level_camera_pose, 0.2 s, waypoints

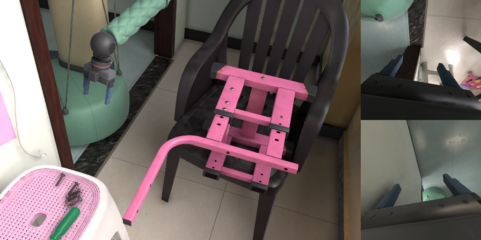R -690 382 601, 0 100 0, -95 0 32, 110. L -274 863 1087, -17 96 -20, 88 6 -47, 89. Camera 1277, 3 66 75, 100 -5 0
R327596400500600500405500532110 L431716522483596480588506453089

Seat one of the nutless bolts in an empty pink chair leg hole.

R327595400500600500405500532110 L435712509481595476589507456060
